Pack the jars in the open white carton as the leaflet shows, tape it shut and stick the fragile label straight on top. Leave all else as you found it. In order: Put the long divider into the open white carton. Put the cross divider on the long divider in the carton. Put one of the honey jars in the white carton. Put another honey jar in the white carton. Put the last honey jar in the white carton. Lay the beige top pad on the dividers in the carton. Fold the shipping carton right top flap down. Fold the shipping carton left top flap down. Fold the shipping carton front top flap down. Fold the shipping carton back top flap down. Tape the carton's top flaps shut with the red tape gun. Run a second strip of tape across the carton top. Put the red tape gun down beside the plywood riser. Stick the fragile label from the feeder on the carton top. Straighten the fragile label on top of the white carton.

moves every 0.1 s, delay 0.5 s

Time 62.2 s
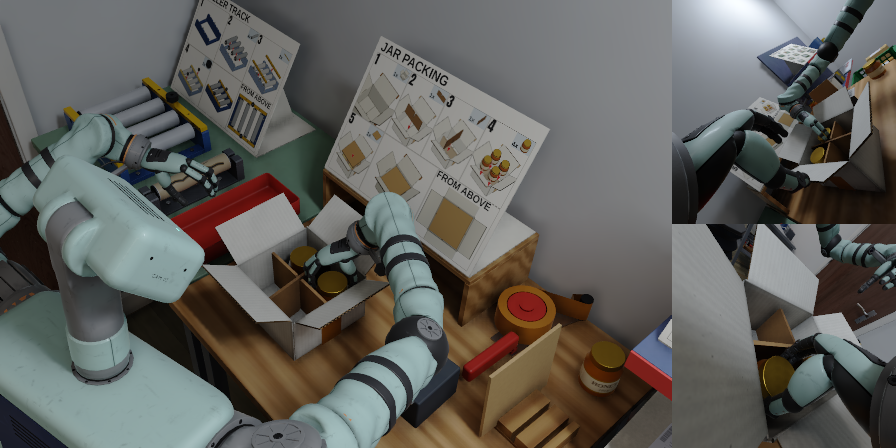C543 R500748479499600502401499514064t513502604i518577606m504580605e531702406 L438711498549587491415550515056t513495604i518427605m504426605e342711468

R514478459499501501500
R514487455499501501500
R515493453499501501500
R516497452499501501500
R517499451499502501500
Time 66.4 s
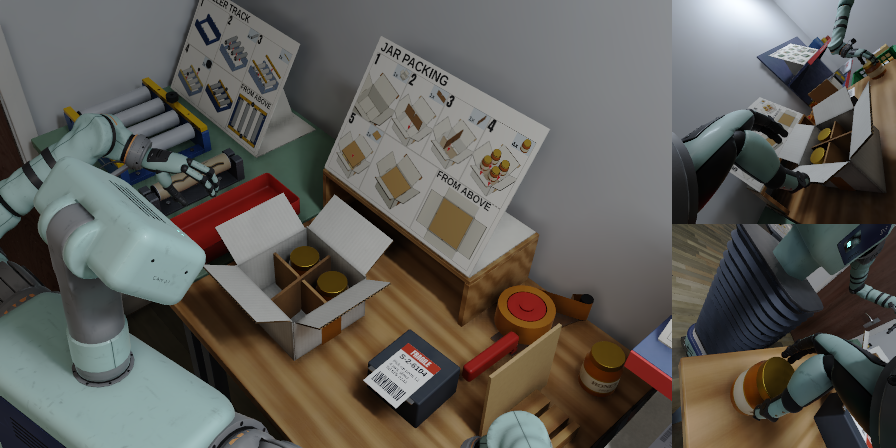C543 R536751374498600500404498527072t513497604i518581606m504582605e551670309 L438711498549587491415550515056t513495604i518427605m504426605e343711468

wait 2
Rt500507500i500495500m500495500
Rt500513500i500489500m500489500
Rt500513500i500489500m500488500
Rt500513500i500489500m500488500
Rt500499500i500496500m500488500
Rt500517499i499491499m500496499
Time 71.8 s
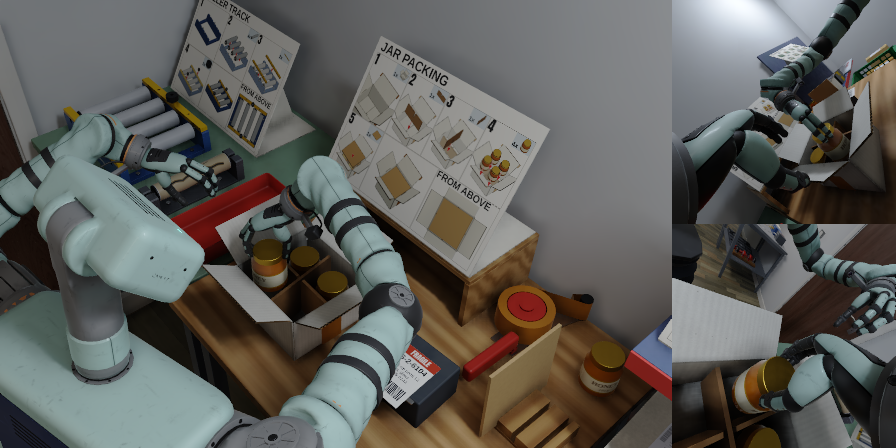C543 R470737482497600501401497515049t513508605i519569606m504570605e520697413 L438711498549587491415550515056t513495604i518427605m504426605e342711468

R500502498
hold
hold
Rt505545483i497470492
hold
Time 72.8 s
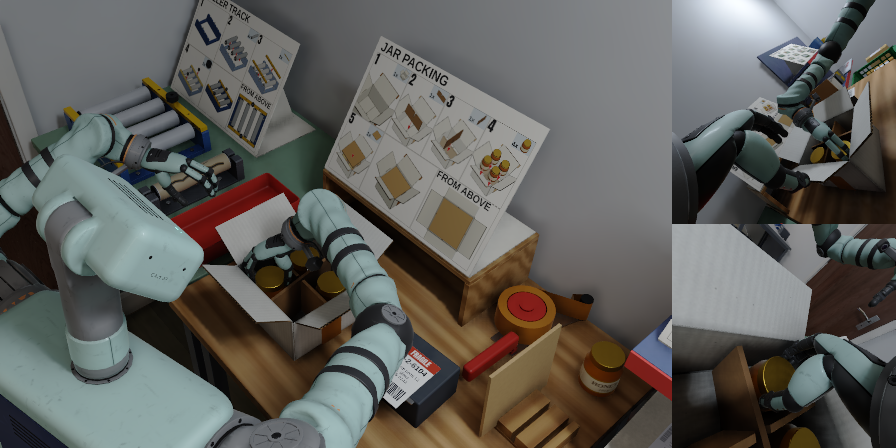C543 R470749482497600501401497515049t514508605i517570605m503570605e519704412 L438711498549587491415550515056t513495604i518427605m504426605e342711468

R500498498t501535491i500477495m501487497
Rt500513499i500492500m501496500
Rt500499500i500501500m500501500
Rt500499500m500501500
Rt500499500i499501500m500502500
Rt500499500i500502500m500502500
Rt500495499i500505500m500506500
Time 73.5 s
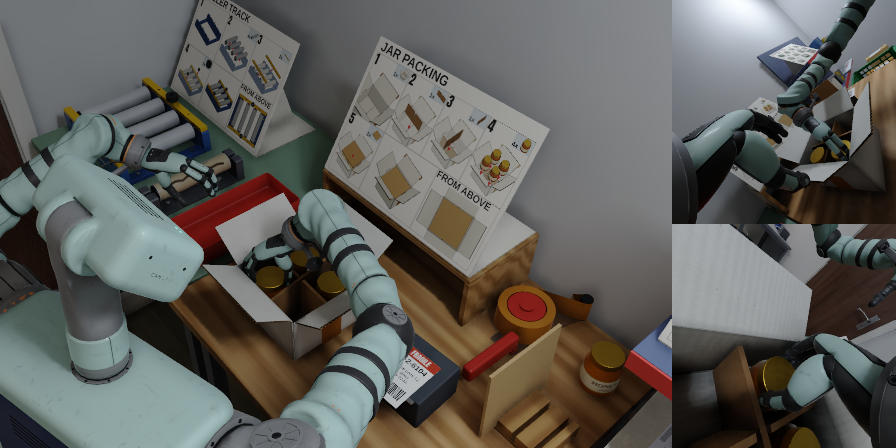C543 R470749482497600501401497515050t515508605i516570605m502570605e519705412 L438711498549587491415550515056t513495604i518427605m504426605e342711468

Rt499494500i501508500m501507500
Rt499497500i501505500m501504500
Rt498500500i501501500m501500500
Rt499502500i501497500m500497500
Rt499502500i501496500
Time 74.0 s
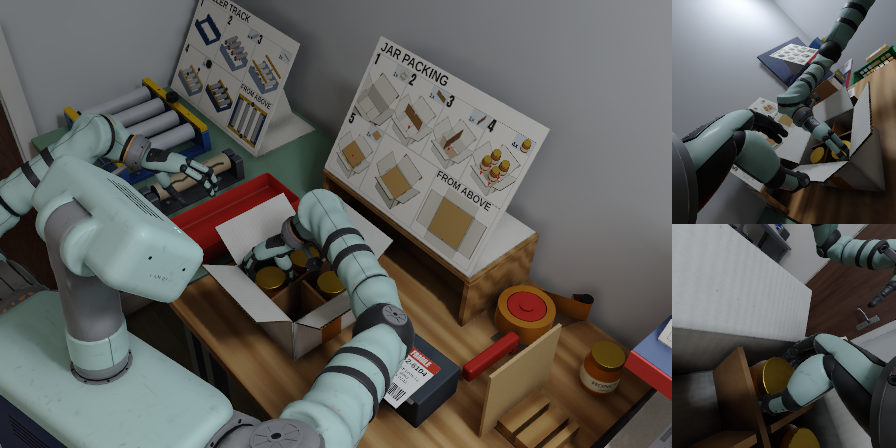C543 R470749482497600501401497515057t515504604i516574606m502574606e519704412 L438711498549587491415550515056t513495604i518427605m504426605e342711468

hold
R500496499t499500500i500500499m500500499
R500482499i500501500m500501500
R502469498
R516468494500502499500
R530473490500504499500
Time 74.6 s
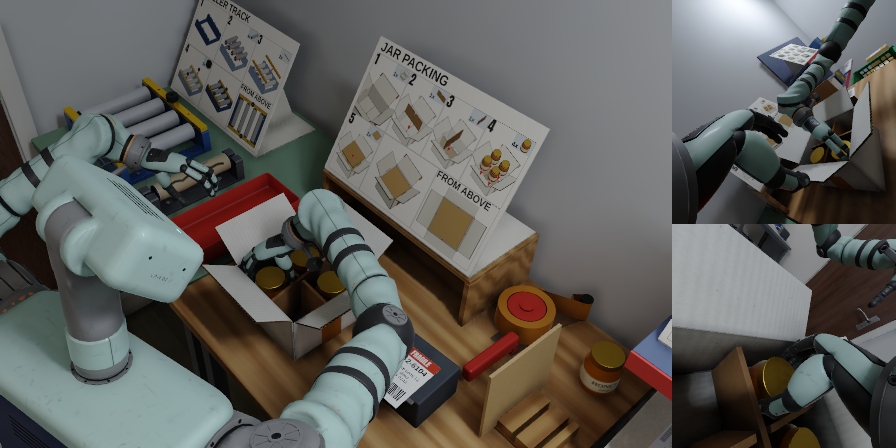C543 R470749482497600501401497515061t513502604i518576606m503576606e519704412 L438711498549587491415550515056t513495604i518427605m504426605e342711468

R540478487500506500500
R545480485499507500500
R547481485499507500500e529488480
R547481486500507500500
R546482486500507500500
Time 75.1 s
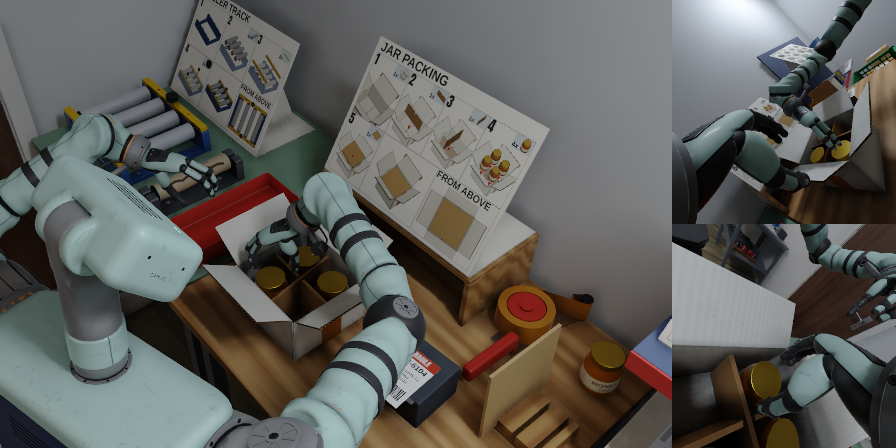C543 R477736480499600501402498518062t512502604i518577605m503577606e526698410 L438711498549586491415550515056t513495604i518427605m504426605e342711468

R545483486499508500500
R543486486499511500500
R540489487500512499500
R538492488500514499500
R535495489500515499500
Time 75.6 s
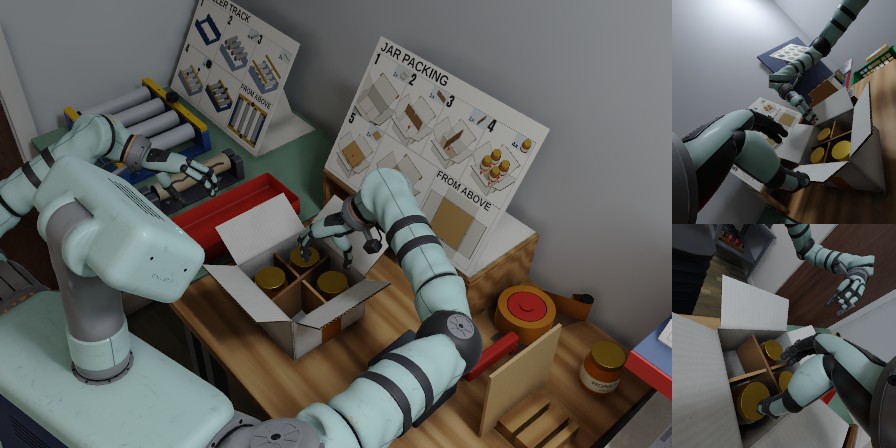C543 R502726473499600502405498531062t512502604i518577606m503577606e543693397 L438711498549587491415550515056t513495604i518427605m504426605e342711468

R533497489500516499500
R533498489499518499500
R533498489500518499500
R532499489500518499500
R532499490500518499500
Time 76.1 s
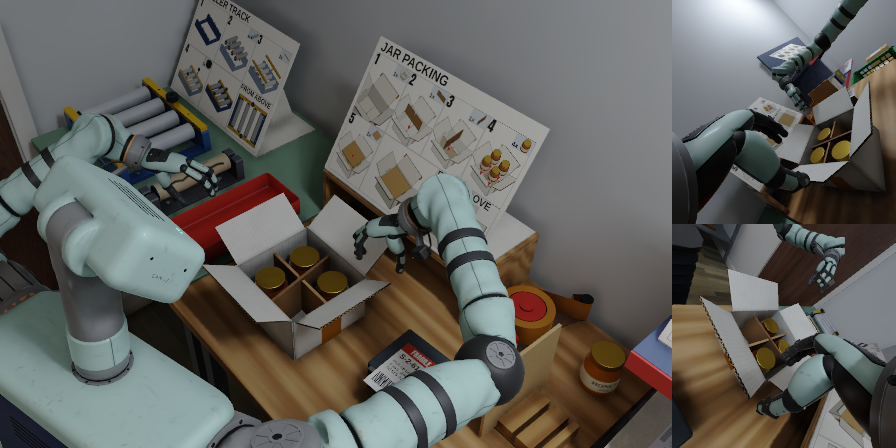C543 R525721467500600502416499554062t512502604i518577606m503577606e552690384 L438711498549587491415550515056t513495604i518427605m504426605e342711468

R532498490500517499500e507493482
R532499490500517499500
R533499490500518499500
R533498490500518499500
R532498489500518499500
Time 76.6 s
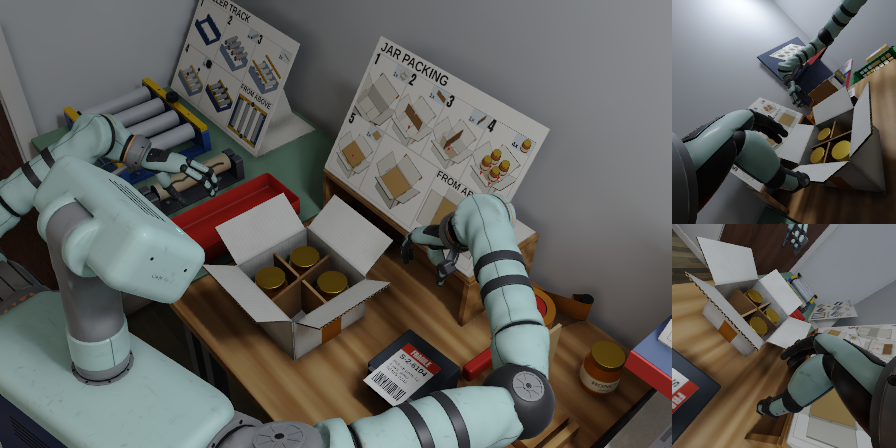C543 R543721461502600501439501579062t512502604i518577606m503577606e558688372 L438711498549587491415550515056t513495604i518427605m504426605e342711468

R532499489500518499500
R532499490500518499500
R532498490500518499500
R531498490500518499500
R532498490501518498500
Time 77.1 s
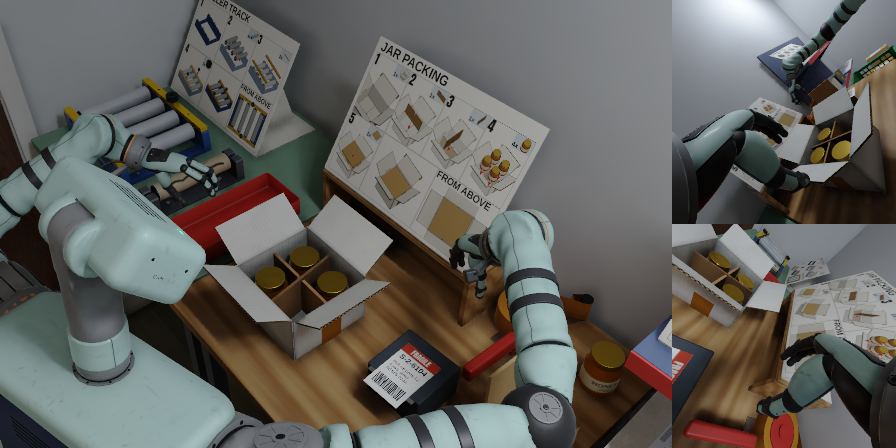C543 R561721456503600500470501595062t512502604i518577606m503577606e561685363 L438711498549587491415550515056t513495604i518427605m504426605e342711468

R532499490500517498500
R532499490500517499500
R531498490500518499500
R530499490500518499500
R528502491500518499500
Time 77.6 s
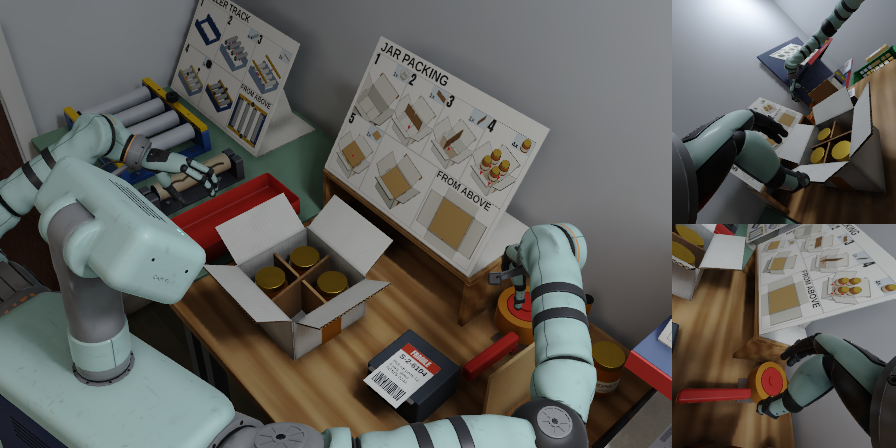C543 R580721451504600499504501600062t512502604i518577606m503577606e562683357 L438711498549587491415550515056t513495604i518427605m504426605e342711468

R525504492500518498500
R522506493500518498500
R519509494500518498500
R516510495500518498500e498500506
R514512495500518499500e498500508
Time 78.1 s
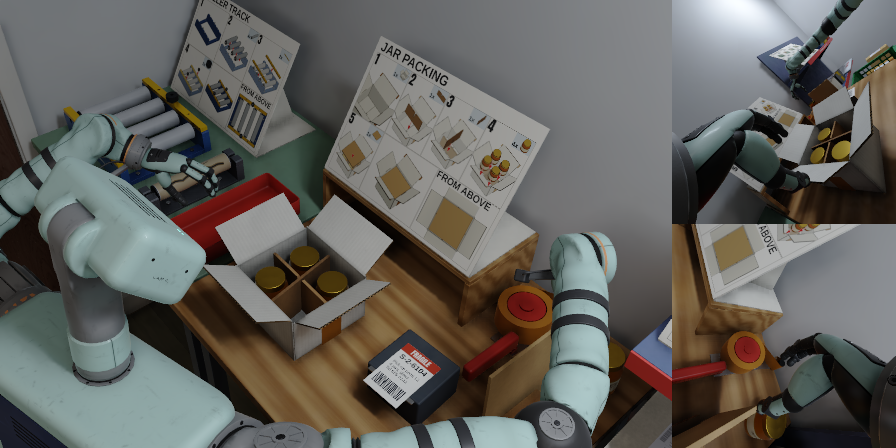C543 R597722446504600497538501593062t512502604i518577606m503577606e562682357 L438711498549587491415550515056t513495604i518427605m504426605e342711468

R513513495500517499500
R513514495500517499500
R514513495500518499500
R514513495500518498500
R513513495500518498500
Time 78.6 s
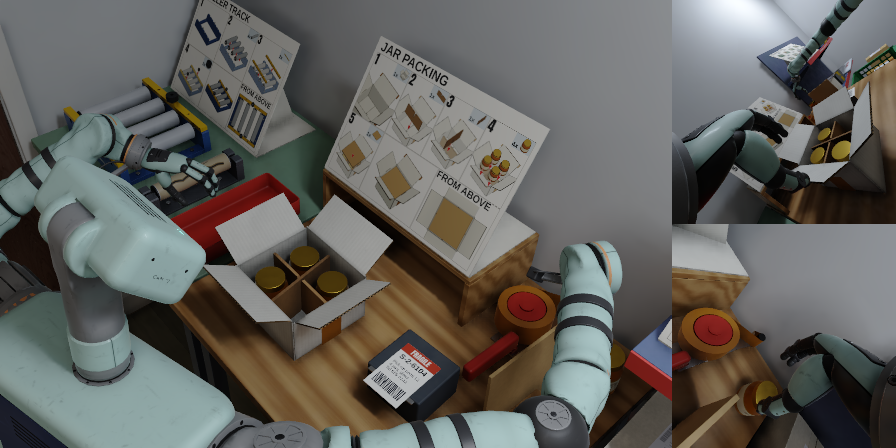C543 R608728443505600495567500574062t512502604i518577606m503577606e562682359 L438711498549587491415550515056t513495604i518427605m504426605e342711468

R513514495500518499500
R512512496500517499500
R507507497499510499500
hold
hold
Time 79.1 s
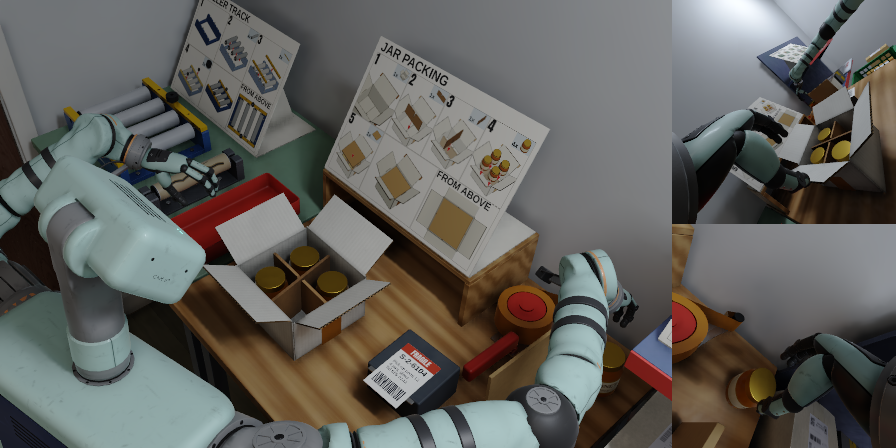C543 R616736441505600493588499547062t512502604i518577606m503577606e560685365 L438711498549587491415550515056t513495604i518427605m504426605e342711468

hold
R499498498
hold
R500503499t500495500i500505500m500505500
R500510500
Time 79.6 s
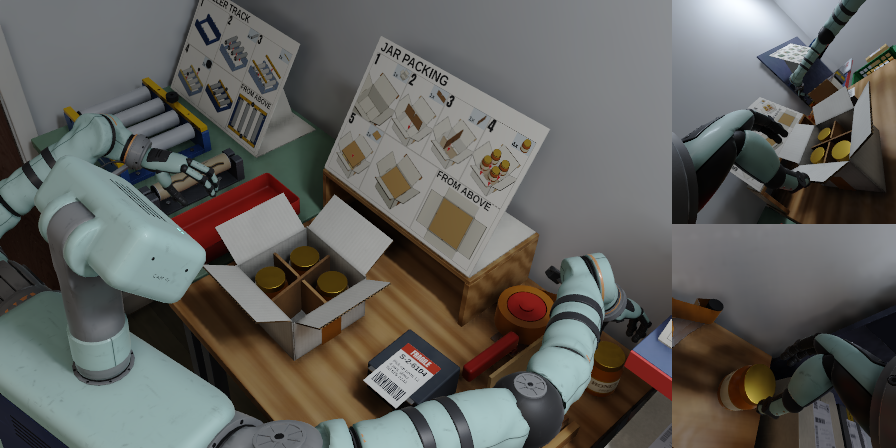C543 R620740440504600492595499532062t512502604i518577606m503577606e559687370 L438711498549587491415550515056t513495604i518427605m504426605e342711468

R500515499
R499516499
R499515499
R500514499
R499510499
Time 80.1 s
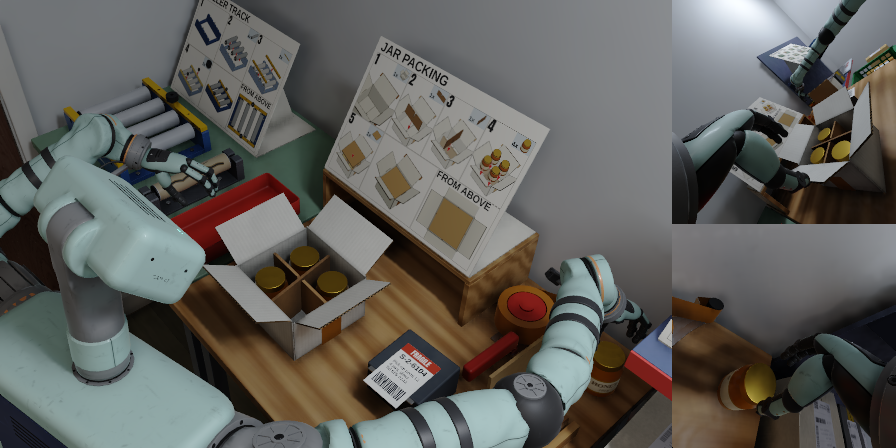C543 R620742440504600492595499533069t512499604i518580606m503580606e559689371 L438711498549587491415550515056t513495604i518427605m504426605e342711468

R498504499
hold
hold
hold
hold
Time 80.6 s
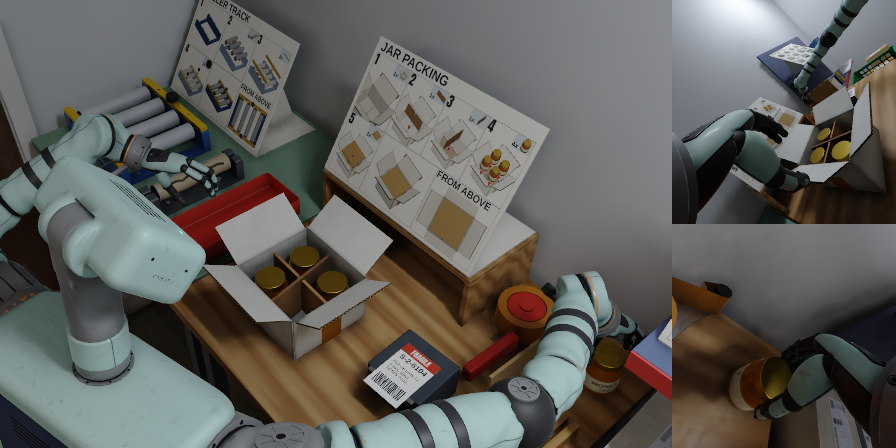C543 R620751440504600492595499532072t512497604i518581606m503582606e558693372 L438711498549587491415550515056t513495604i518427605m504426605e342711468

hold
hold
R498498499
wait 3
Rt501506500i500495500m501495500
Rt501512500i500490500m501490500
Rt500512500i500489500m500489500
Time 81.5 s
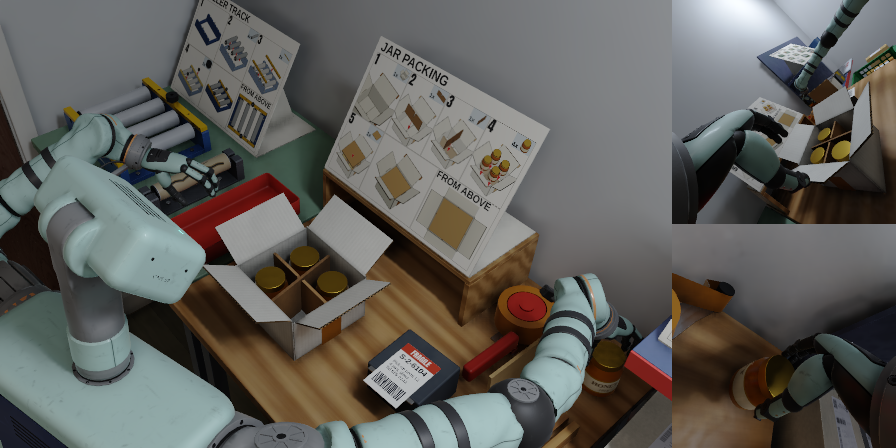C543 R619751440504600492595499532072t512497604i518581606m503582606e558693372 L438711498549587491415550515056t513495604i518427605m504426605e342711468

Rt500512500i500489500m500488500
Rt500502500i500501500m500494500
R499499499t501516499i499491500m500496499
Rt502533493i499480498m500491498
Rt504545485i499471494m500486496
Rm501485497
Rt504544484i499469492m501483496
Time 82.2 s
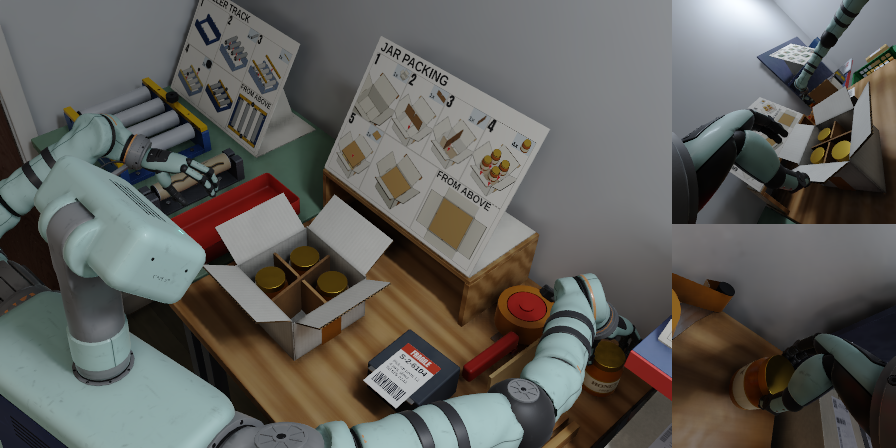C543 R620751440504600492595499532053t513507605i518573606m503572606e558693372 L438711498549587491415550515056t513495604i518427605m504426605e342711468

R499492499t503543484
R496480501501499500500
R487468506501496500500
R475461511500492500500e503479493
R467460514500489500500e503479495
R465460516500488500500e501482497
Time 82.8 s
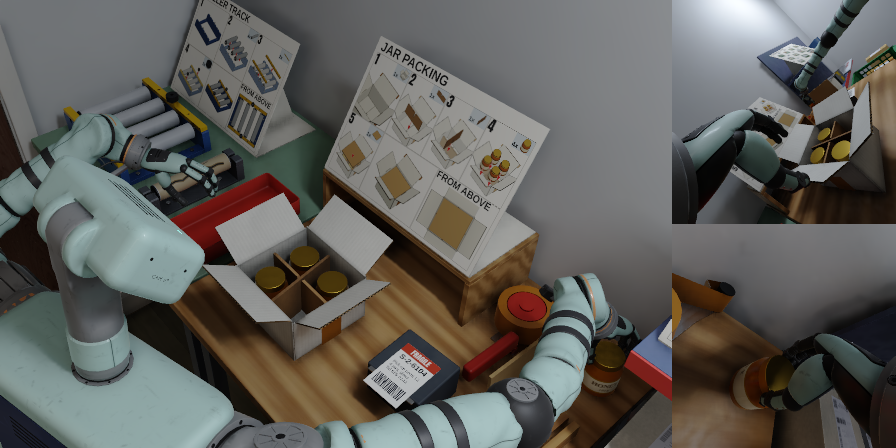C543 R619750440504600492595499532049t513510605i517571606m503572605e558693372 L438711498549587491415550515056t513495604i518427605m504426605e342711468

R465461516500489500500e500484502
R466462516500489500500e499484504
R466463516500488501500e498485507
R466462516500488501500e496484508
R464464515500489500500
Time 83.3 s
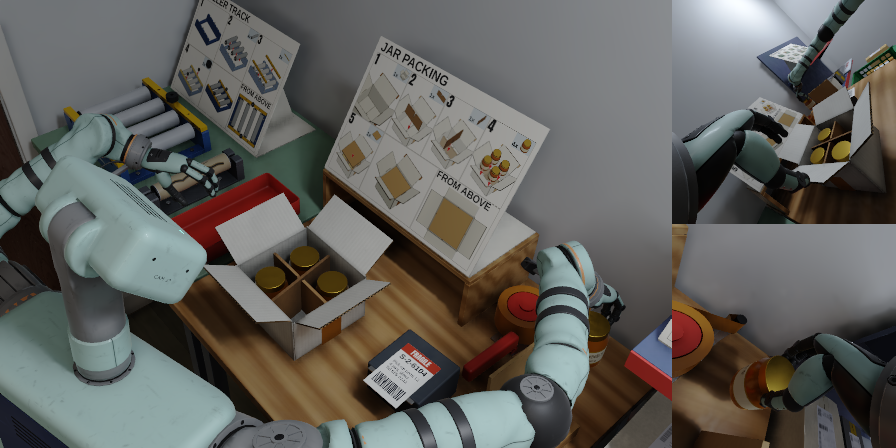C543 R606732447506600493588498547049t513509605i517571605m503572605e560683367 L438711498549587491415550515056t513495604i518427605m504426605e342711468

R462468514500489500500
R459475513500489501500
R457481513500488501500
R455486511500488500500
R452491509500489500500
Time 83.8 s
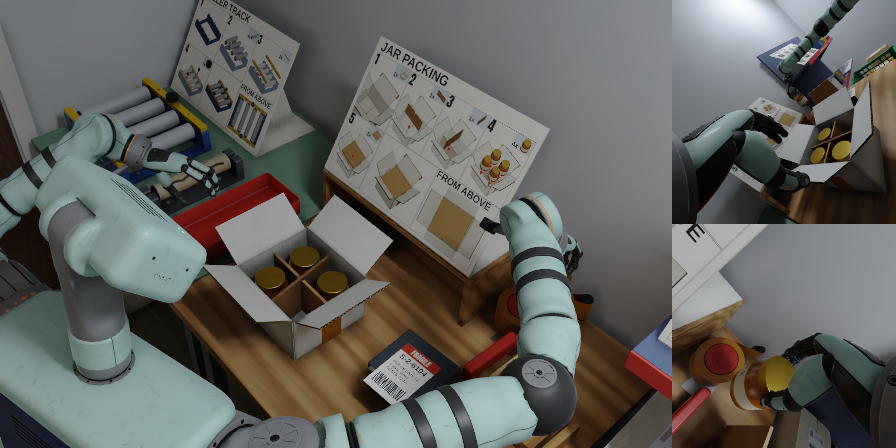C543 R588713456507600495576498564049t513509605i517571605m503572605e559674368 L438711498549587491415550515056t513495604i518427605m504426605e342710467

R450495508500489500500
R449497508500489501500
R450497508500489501500
R450498508500488500500
R450500506500488500500
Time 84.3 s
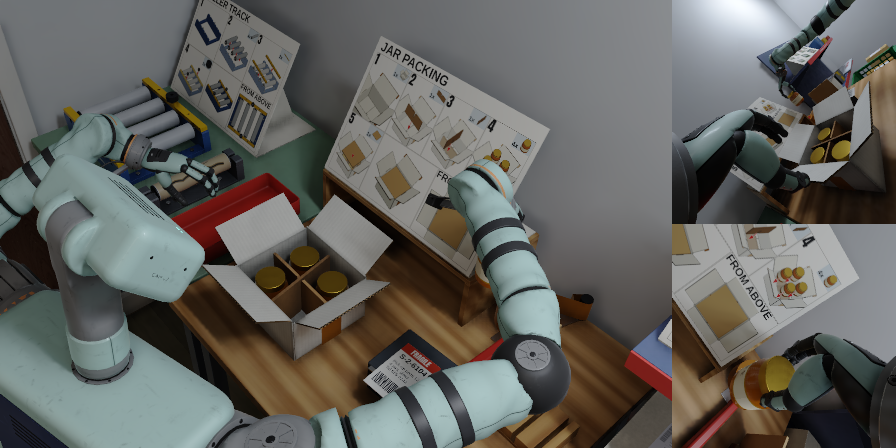C543 R564705464508600496561498580049t513509605i517571605m503572605e557670372 L438711498549587491415550515056t513495604i518427605m504426605e342711467

R450501504500489501500
R450503502500489501500
R451507500500489500500
R452510497500489500500
R452511495500489501500
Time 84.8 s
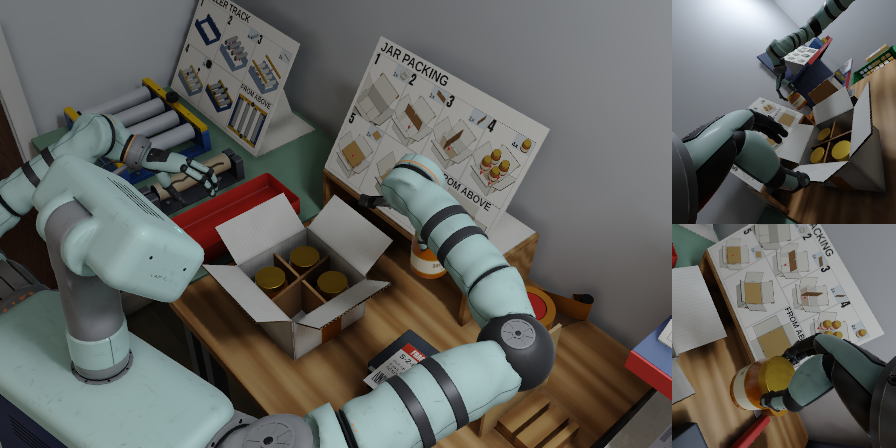C543 R536705469509600498542498591049t513509605i517571605m503572605e553669380 L438711498549587491415550515056t513495604i518427605m504426605e342711467

R452513494500488501500
R453514493500488501500
R453514493500489500500
R452514493500489500500
R463509494500491501500
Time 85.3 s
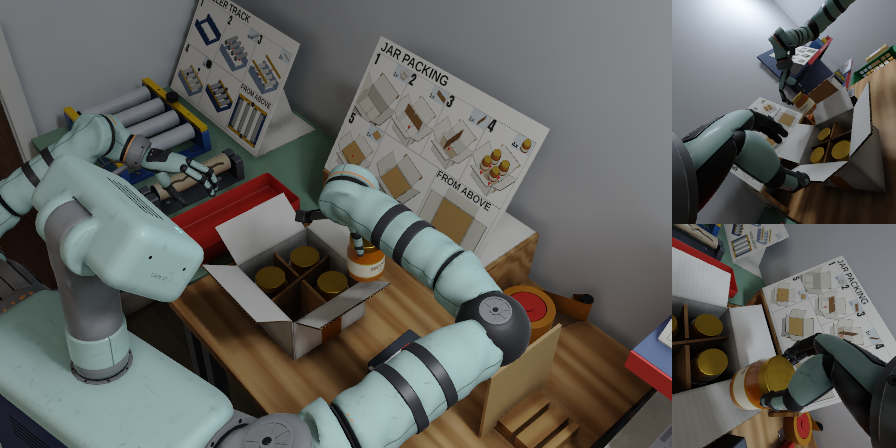C543 R508711469509600499522499598049t513509605i517571605m503572605e548671389 L438711498549587491415550515056t513495604i518427605m504426605e342711467

R484503496
hold
hold
hold
hold
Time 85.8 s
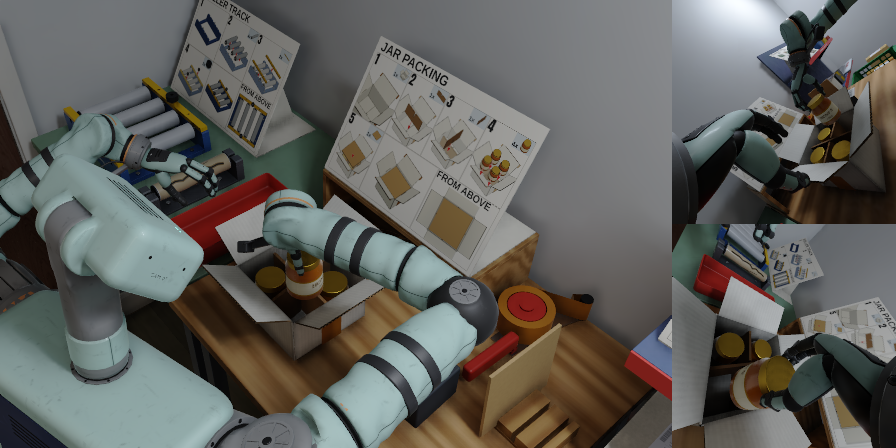C543 R483720467509600501501499600049t513509605i517571605m503572605e541675399 L438711498549587491415550515056t513495604i518427605m504426605e342711467

R500509498
R502522497500500499500
R502528497
R500529499
R497526502
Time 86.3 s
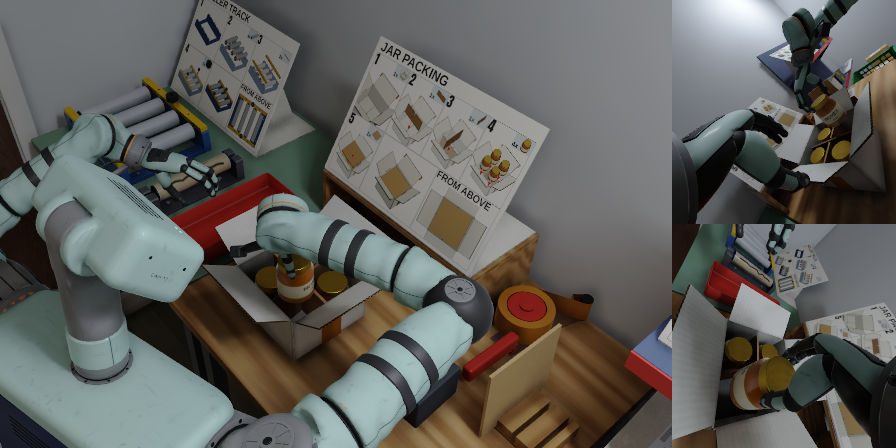C543 R483720466508600501500499600049t512509605i517571605m503572605e541676399 L438711498549587491415550515056t513495604i518427605m504426605e342711467

R495522504
R496518503
R498515500
R501512496
R504509494
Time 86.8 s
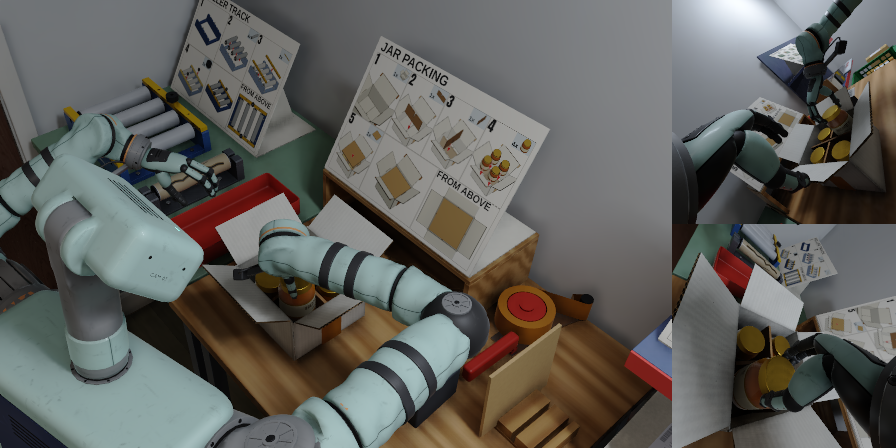C543 R483736467509600501500499600049t512509605i517571605m503572605e540686400 L438711498549587491415550515056t513495604i518427605m504426605e343711467

R504507495
R502506496
R501505497
R500505498
hold
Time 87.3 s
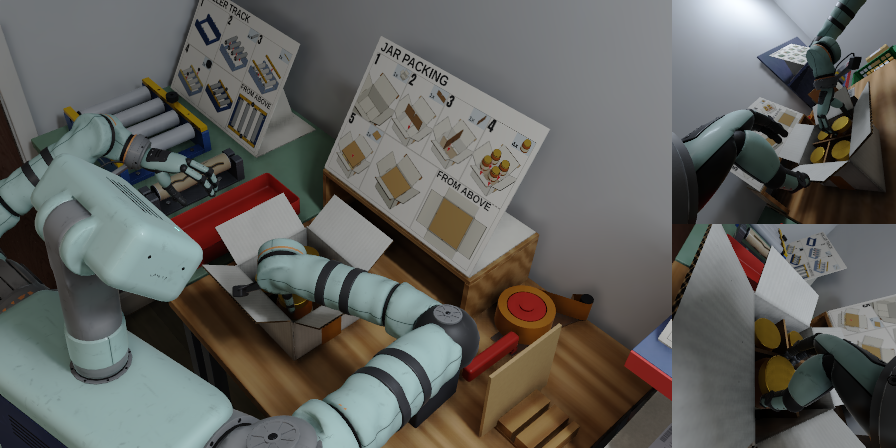C543 R482745467509600501500499600049t512509605i517571605m503572605e539693400 L438711498549587491415550515056t513495604i518427605m504426605e343710467

hold
hold
hold
hold
R501497498
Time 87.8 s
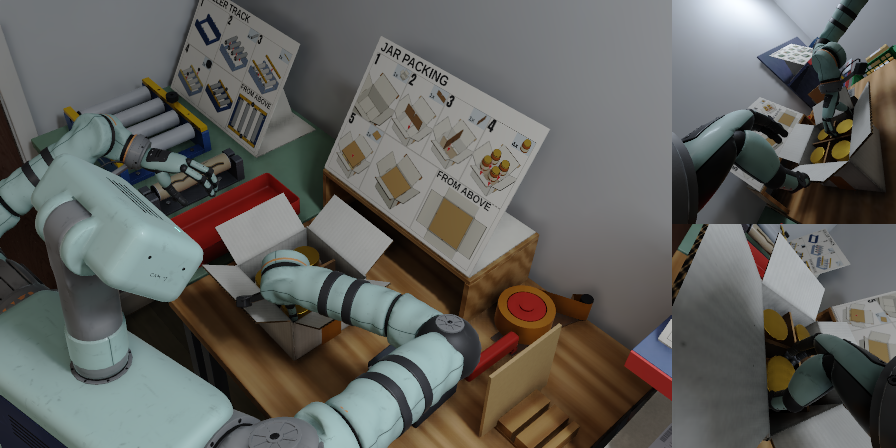C543 R483749466509600501500499600049t512509605i517571605m503572605e540696399 L438711498549587491415550515056t513495604i518427605m504426605e342711467

hold
hold
hold
R500499499t502524496i500485499m500491499
R500498499t499500500i500499500m500499500
Rt500499500i500501500m500501500
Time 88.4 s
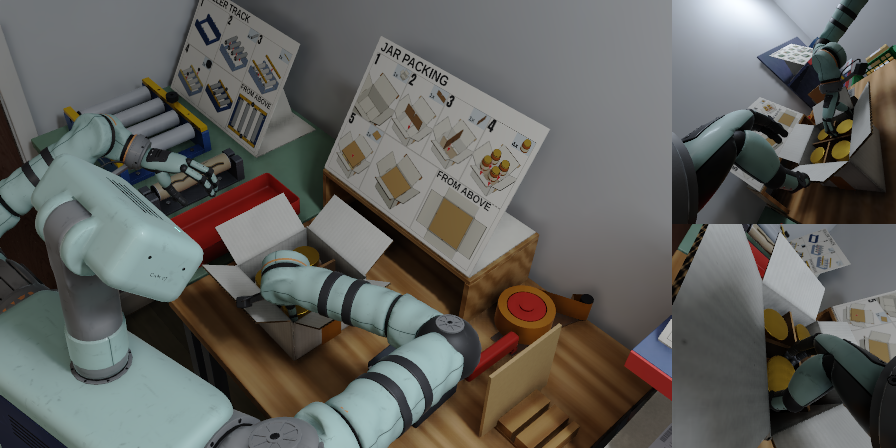C543 R483749466509600501500499600049t512509605i517571605m503572605e540695399 L438711498549587491415550515056t513495604i518427605m504426605e342711467

Rt500499500i500502500m500502500
Rt500499500i500502500m500502500
Rt500499500i500502500m500503500
Rt500492499i500507500m500507500
Rt500495500i500506500m500505500
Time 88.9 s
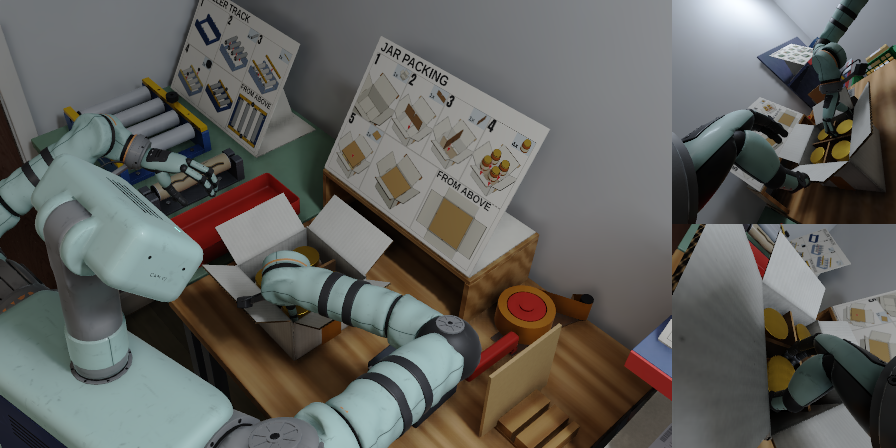C543 R483749466509600501500499600052t512507605i518572606m503572606e540695399 L438711498549587491415550515056t513495604i518427605m504426605e342711467

Rt500498500i500503500m500502500
Ri500499500m500498500
Rt501502500i500498500m500497500
Ri500498500m500497500
Rt500501500i500497500
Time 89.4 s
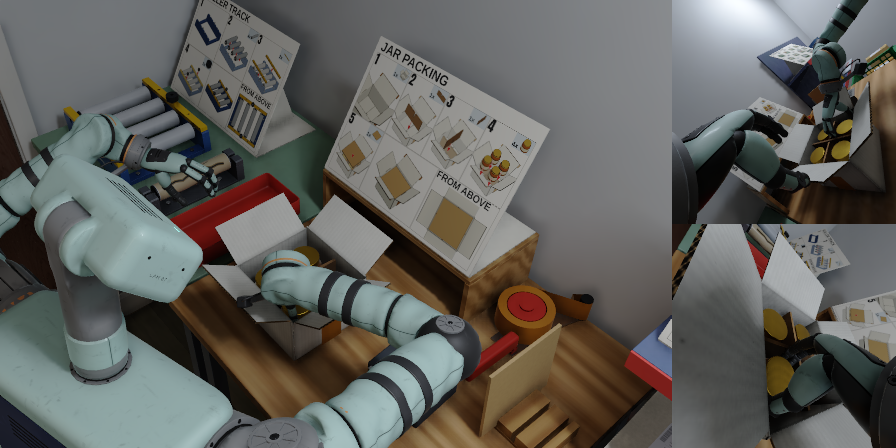C543 R483749466509600501500499600065t512501604i518579606m503579606e540695399 L438711498549587491415550515056t513495604i518427605m504426605e343711467

R500490498t500505500i500497500m500496500
R500474498t500510500i500492500m500491500e503481502
R506464495500498500500t500512500i500490500m500488500
R518461489500495499500t500511500i500490500m500488500
R529464484500492499500t500510500i500489500m500487500
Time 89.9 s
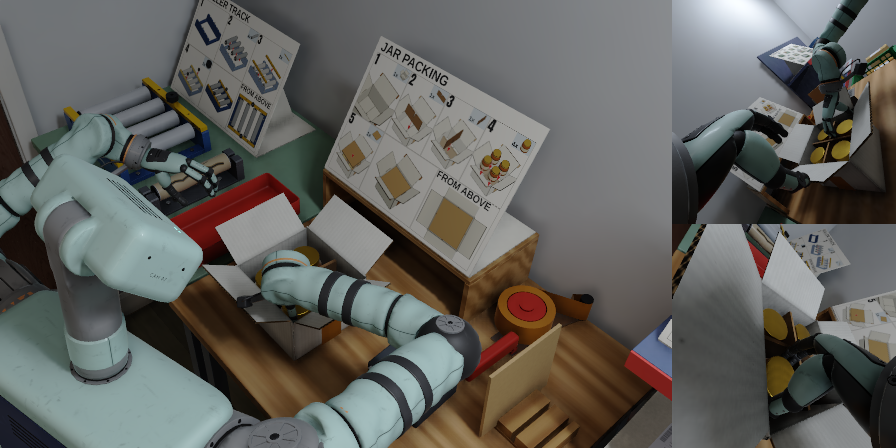C543 R483749466509600501500499600061t513503604i518577606m503576606e540695399 L438711498549587491415550515056t513495604i518427605m504426605e343711467

R536471480500491499500t500510500i500488500m500492500
R542479478499491499500t500509500i500494500m500494500
R546487476499490499500t500503500i500493500m500496500
R548492475499490498500i500497499m500498499
R548494475499490498500t501509497i500490497m500495498
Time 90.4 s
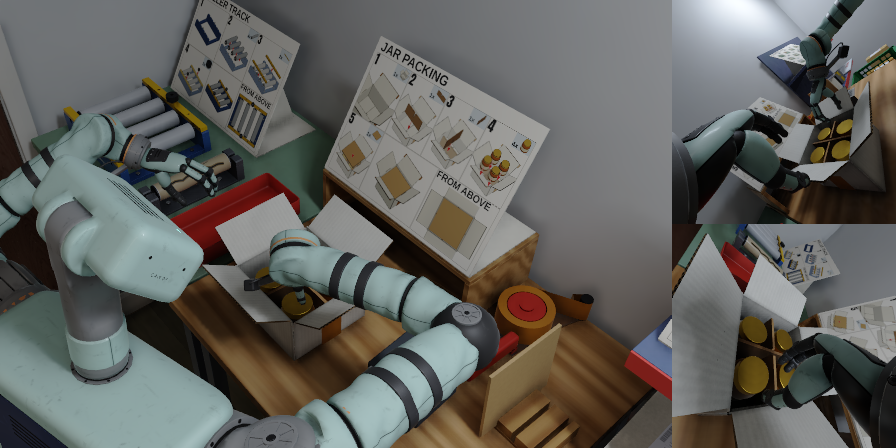C543 R490732463510599502493499600034t513516605i518564606m503561606e547683393 L438711498549586491415550515056t513495604i518427605m504426605e343711468

R548494475499490499500t500502500i500499500m500499500
R549495475499490499500t500506498i500496499m500498499
R548495475500490498500t501513496i499492498m500496499
R548494476500491498500t500498501i500502501m500501501
R548494476499491498500m500502501
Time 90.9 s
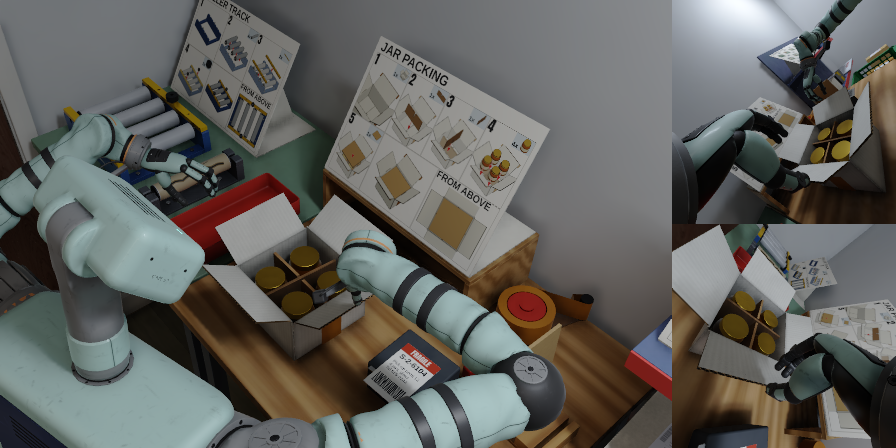C543 R515725450512599503475500597016t513524604i518553605m503554605e560679367 L438711498549587491415550515056t513495604i518427605m504426605e342711468

R548494476499490498500
R547494476499490499500i500503500
R547495475499490498500
R547495475500490498500
R547494476500490498500
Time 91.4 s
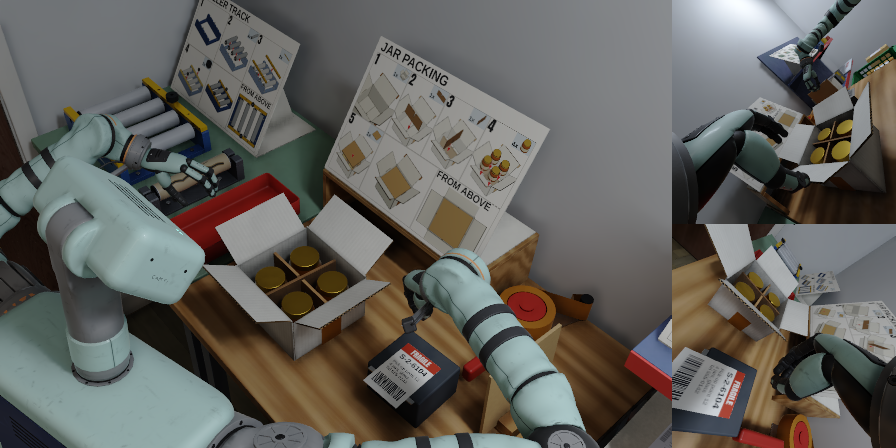C543 R542722437514599506457501590010t513529604i518551605m503552605e562677343 L438711498549587491415550515056t513495604i518427605m504426605e342711468

R536495481499492498500
R516497491499496499500
hold
hold
hold
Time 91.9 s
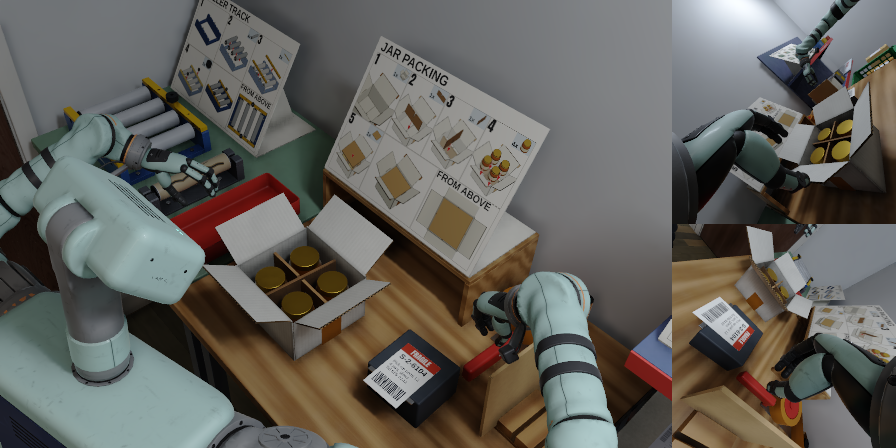C543 R569720424515598508441502581016t513525605i518554605m503553605e561676332 L438711498549587491415550515056t513495604i518427605m504426605e343711468

hold
R499499499
R499500500
hold
hold
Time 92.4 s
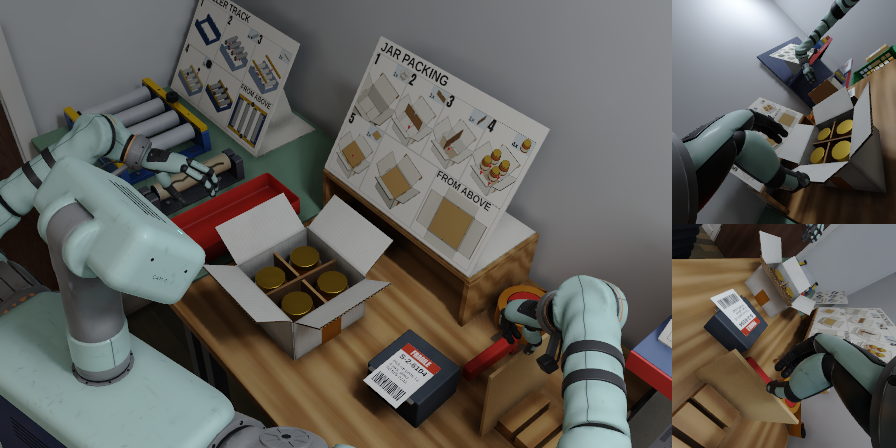C543 R573719422516598508438503578016t513525605i518554605m503553605e561676332 L438711498549587491415550515056t513495604i518427605m504426605e343711468

hold
R499509499
R499518498
R499519498
R500518499
R500516499
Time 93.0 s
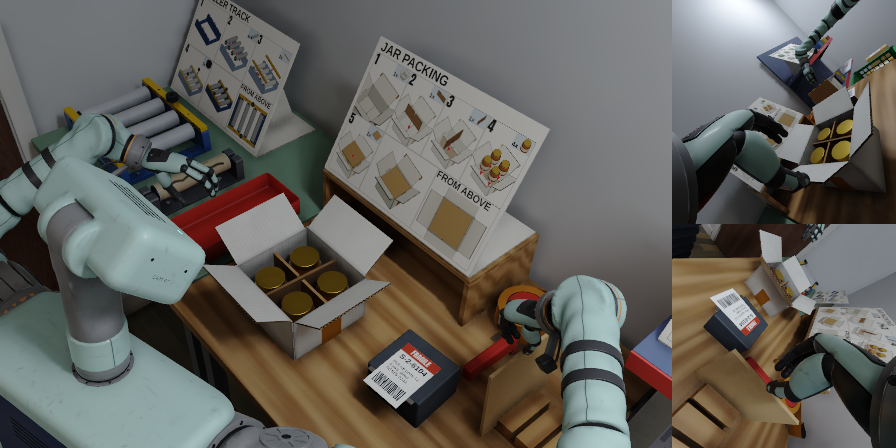C543 R573720422516598508438504578016t513525605i518554605m503553605e561677332 L438711498549587491415550515056t513495604i518427605m504426605e343711468

R499514499
R499508499
hold
hold
Rt500504500i500498500m500497500
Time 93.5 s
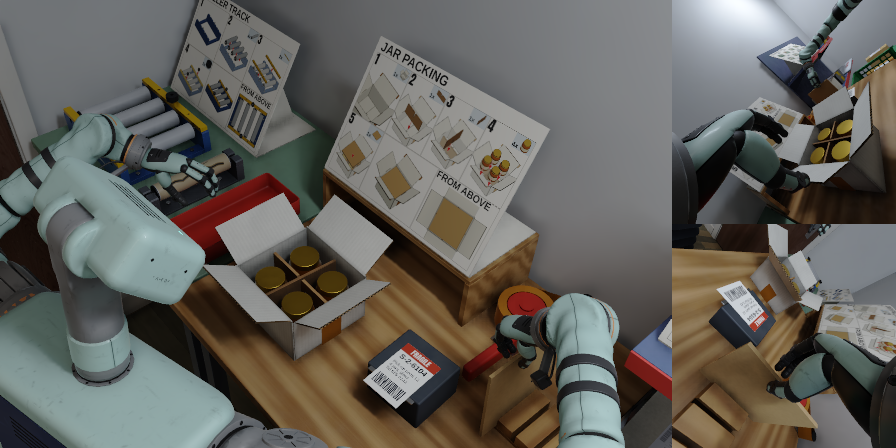C543 R573730422516598508438503579016t513525605i518554605m503553605e561681332 L438711498549587491415550515056t513495604i518427605m504426605e343711468

Rt500506500i500496500m500495500
Rt500506500i500496500m500495500
Rt500506500i500495500m500495500
Rt500505500i500495500m500495500
Rt499501500i500495500m500499500
Ri500495500
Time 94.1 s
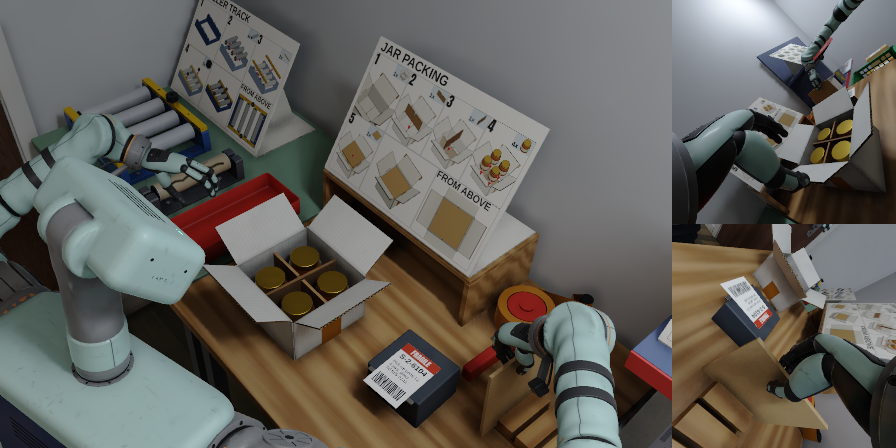C543 R573733422516598508438504578011t513528605i518552605m503551605e561682332 L438711498549587491415550515056t513495604i518427605m504426605e343711468

Rt500510496i500496498m501496498
Rt502519493i499492496m501494497
Rt503524490i499489494m501492496
Ri499488494
Rt502521491m500492496
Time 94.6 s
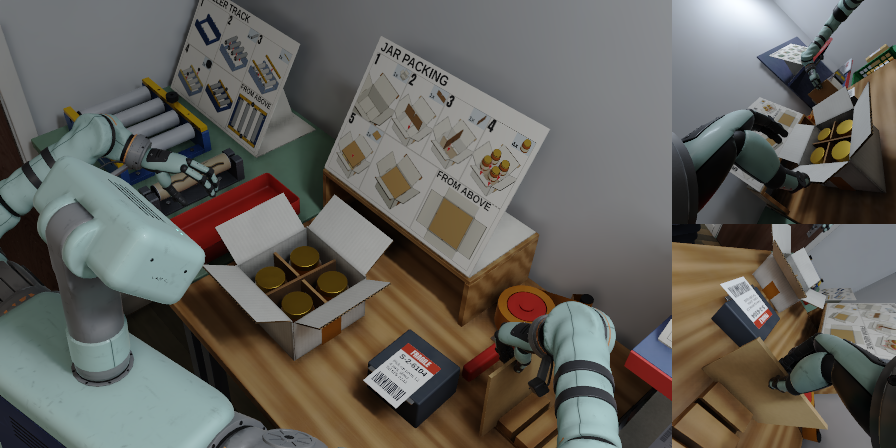C543 R573732422516598508438504578004t513531605i518547606m503548606e561682332 L438711498549587491415550515056t513495604i518427605m504426605e343711468

R499497499
R499487499e500493502
R497476500500499500500
R490476504500495497500
R482480508500490495500
R476482512499487493500
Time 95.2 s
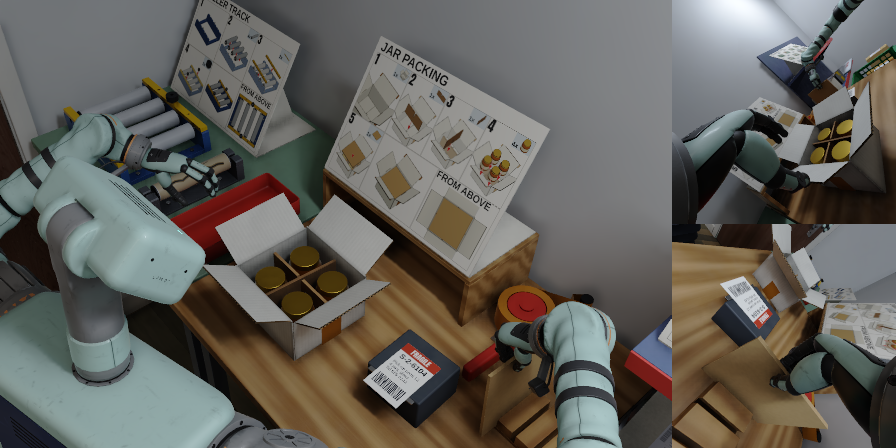C543 R573733422516598508438504578001t513534605i517547605m504547605e561682332 L438711498549587491415550515056t513495604i518427605m504426605e343711468

R473483513499486492500
R471484513499485492500
R471485513499484492500
R472484513500484493500
R472484514500485493500
